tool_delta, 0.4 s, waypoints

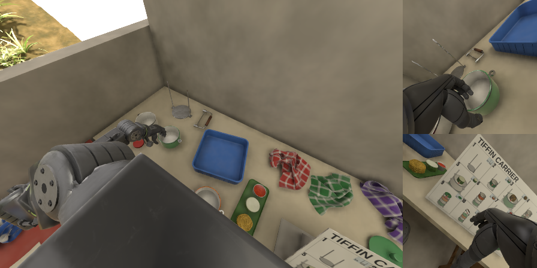R 333 559 -294, 0 100 0, 57 0 82, 81, tips 13 -10 103, 18 89 104, 3 90 105, -11 90 102, -24 88 86. L -214 589 381, 0 100 0, -50 0 -87, 40, tips 13 -13 105, 18 -66 106, 3 -65 105, -10 -66 102, -23 -68 92. Base. Head 35 55. Camera 1476, 0 82 57, 100 0 0

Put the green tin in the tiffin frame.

R500500500 L502498550500500501501t500500500i500500500m500499500r500500500l500501500 B500500500
